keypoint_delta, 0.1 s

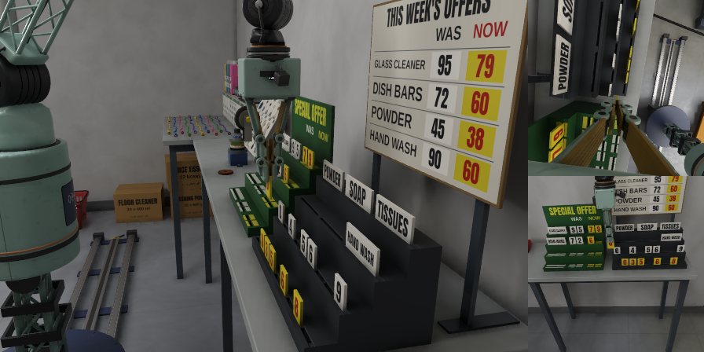R 10 239 914, 0 100 -1, -98 0 -21, 4. Camera 1245, 0 26 96, 100 0 0

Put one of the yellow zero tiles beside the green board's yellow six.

R526471540494500501503500503
